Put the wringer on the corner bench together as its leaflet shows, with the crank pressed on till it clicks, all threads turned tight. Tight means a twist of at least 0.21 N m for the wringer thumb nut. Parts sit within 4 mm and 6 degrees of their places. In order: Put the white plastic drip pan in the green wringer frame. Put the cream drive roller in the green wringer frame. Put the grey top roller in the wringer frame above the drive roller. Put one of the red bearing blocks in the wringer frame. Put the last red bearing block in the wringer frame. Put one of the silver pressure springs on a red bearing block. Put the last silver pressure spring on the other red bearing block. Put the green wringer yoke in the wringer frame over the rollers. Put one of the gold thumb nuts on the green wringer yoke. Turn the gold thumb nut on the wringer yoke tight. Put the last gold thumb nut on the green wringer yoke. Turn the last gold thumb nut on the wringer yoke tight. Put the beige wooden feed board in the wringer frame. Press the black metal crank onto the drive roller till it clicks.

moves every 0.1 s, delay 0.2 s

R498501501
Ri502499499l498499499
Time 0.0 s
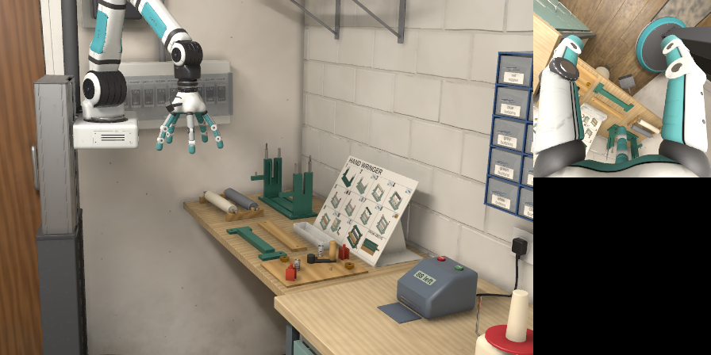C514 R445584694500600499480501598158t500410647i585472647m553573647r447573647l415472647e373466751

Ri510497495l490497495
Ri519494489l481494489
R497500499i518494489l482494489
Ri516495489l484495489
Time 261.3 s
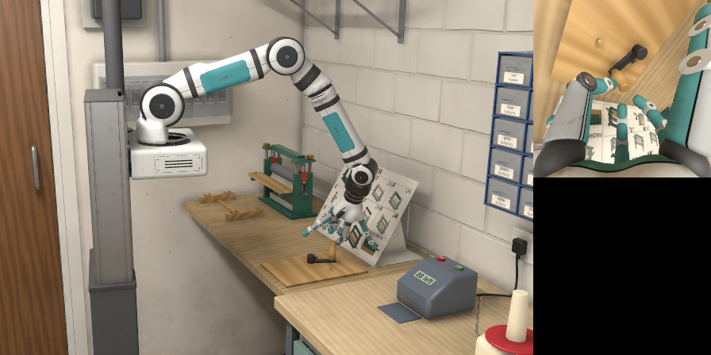C514 R557661713476591535497464593036t500474647i613464629m515521647r485520647l388464630e512521684

R494516506
R496512505
R497508503
R498504501
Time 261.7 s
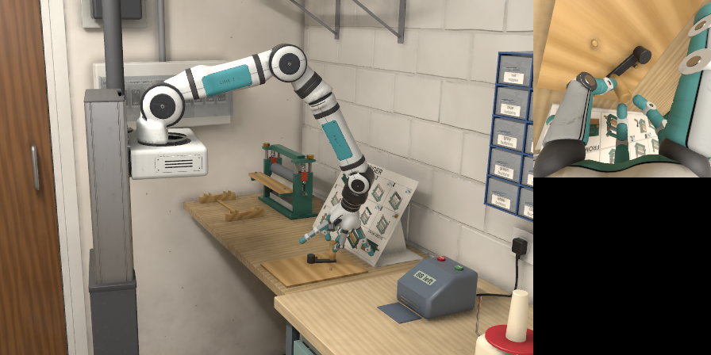C514 R555668716476591535497464593036t500474647i613464629m515521647r485520647l388464630e513526686

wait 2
Rt500502500m499498500r502498500l499500499
Rt500505500m497496500r503496500
Rm497496500r504495500
Rt500505500m497496500r504495500
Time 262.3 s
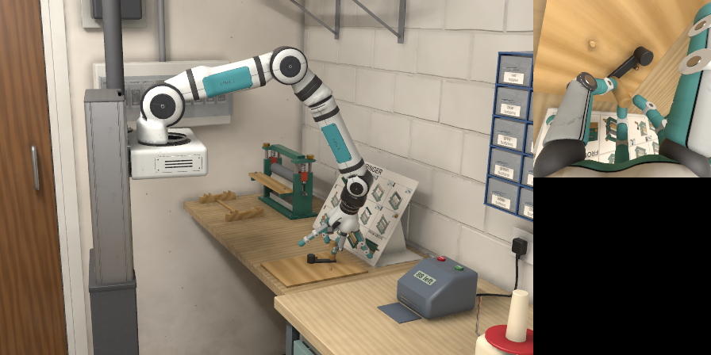C514 R554670716476591535497464593034t500475647i613464629m515521647r486520647l389464631e514528686

Rt500505500m497495500r504495500l498499498
Rt500505500m497495500r504495500
Rt500500499m496495500r504495500
Rt500506497i499500501m496495497r504495497
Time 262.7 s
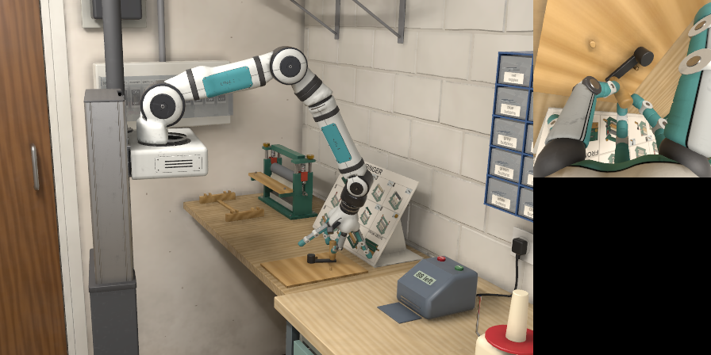C514 R554670716476591535497464593022t500481647i613464629m512516647r490514647l389464631e514528686

Rt500519489i495501504m490487490r509487490l501500501
Rt500529480i494502505m485480483r514480482l504501504
R499498499t500531478i494502505m484479482r515478481l507502506
R499495499i494502505m485480483l507503506
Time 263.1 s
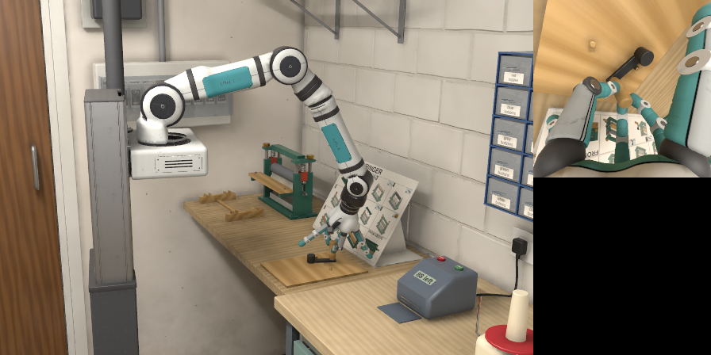C514 R554670716476591535497464593017t500482646i610464631m510513646r492512647l389464631e514528686

R499491499t500529479i494502505l506502505
R500487500i494502504l505502504
R500484499i494502504m485481484r513479483l504501503
R499486499i494502504
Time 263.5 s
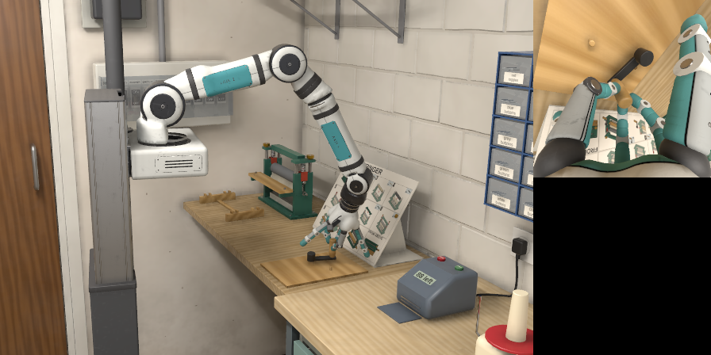C514 R554668716476591535497464593015t500482646i603466637m510512646r492512646l396466637e513526686

R499488499i493502504
Ri493502504
R499497499
Ri495502503
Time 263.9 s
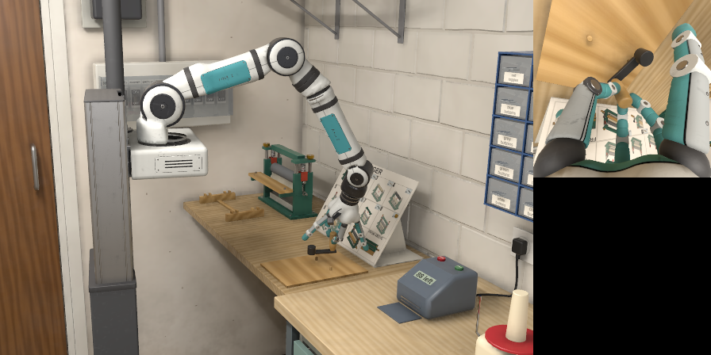C514 R554663716476591535497464593015t500482646i596469642m510512646r492512646l400467640e512522686

hold
R499498500
R499493503500502502500r512478483l501500500
R498488507500504505500
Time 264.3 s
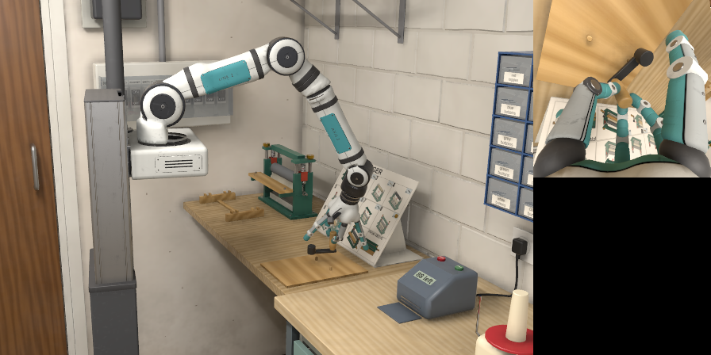C514 R554663716476591535497464593015t500482646i590471645m510512646r492512646l400467640e512521686

R497490511499506508500
R495494515499508511500l504501502
R494497518499510513500t500530478l506502503
R495498520499511514500
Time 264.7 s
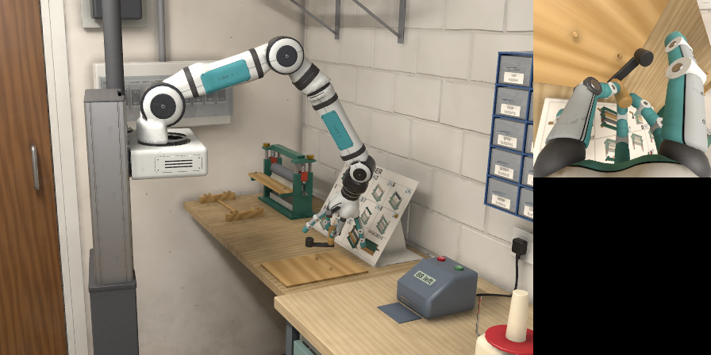C514 R553659720470589536507465593015t500482646i590471645m510512646r492511646l401468640e511521688

R495499520499512514500r512478483l505502503
R494499520499512514500l505502502
R494499520499511514500
R494499519499511514500
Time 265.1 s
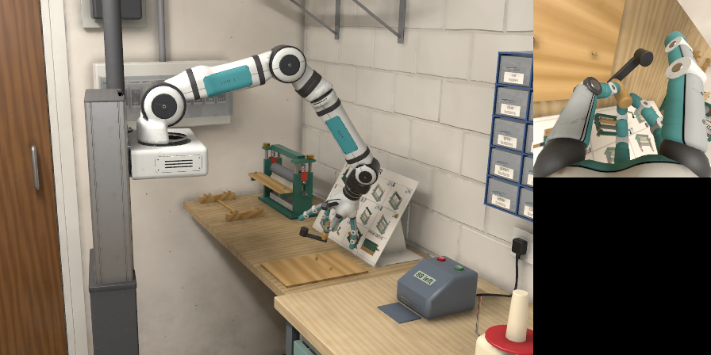C514 R551659730459582540530471591015t500482646i590471645m510512646r492511646l408470644e513527691

R494498519499512514500
R494499520499512514500
R494499520500512514500
R494499519500512514500
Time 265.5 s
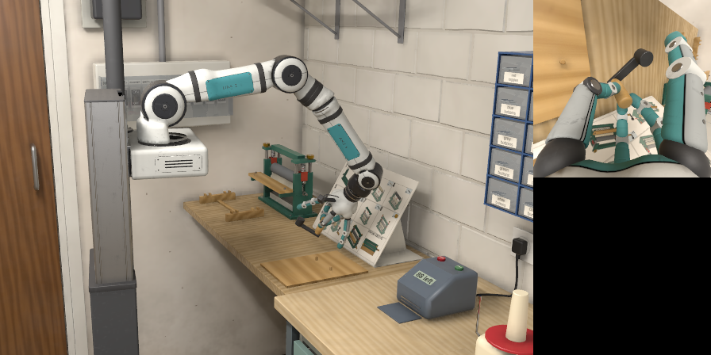C514 R548658739450573546551482584015t500482646i590471645m510512646r492511646l411471645e514534694

R494500519499511514500
R494500519499511515500
R494500519499512515500
R494500519499512514500m485482485r511478484
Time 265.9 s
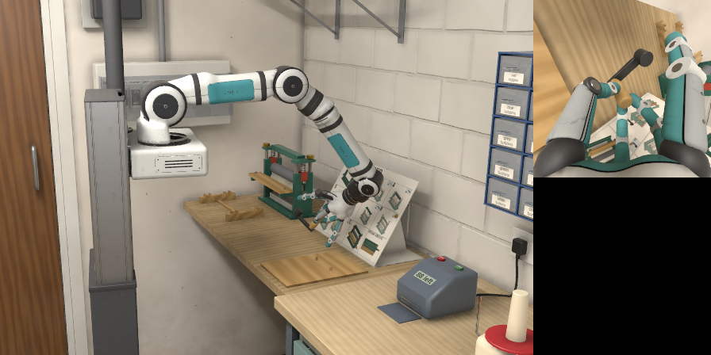C514 R545658749443562554567497574015t500482646i590471645m510512646r492511646l411471645e515542697

R494501519500512514500
R494501519500512514500
R493501519499512514500
R493501519499511514500
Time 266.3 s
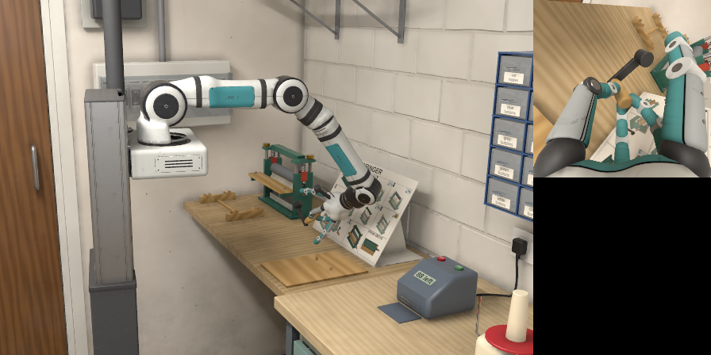C514 R543659758442551564579515560015t500482646i590471645m509512646r491511646l411471645e515549699

R494502519499511514500
R494502519499512514500
R493502519499512514500
R493502519499512514500m488480485
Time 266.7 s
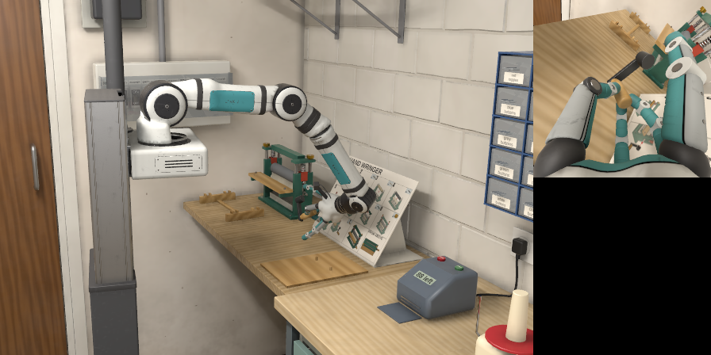C514 R540660768444540572582534545015t500482646i590471645m508513646r491511646l411471645e514555702

R493502518499512514500
R493502518499512514500m490480485r514479483
R493503519499512514500
R494503519500512514500
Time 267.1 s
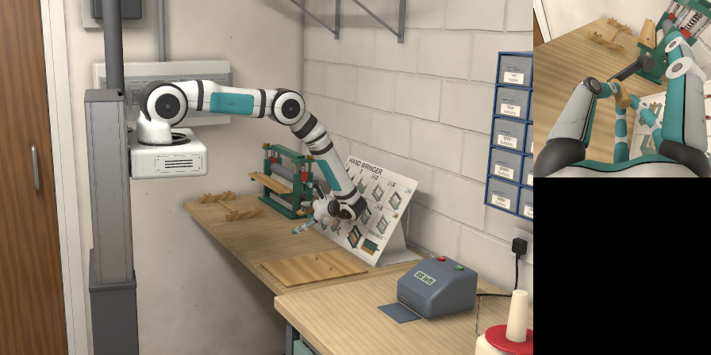C514 R538661777450530581579553529015t500482646i590471645m507513645r490510646l411471645e513559705

R493504519500512514500
R492504519499512514500t500530477m491480486r514480484
R493503519499512513500
R493502519499511513500
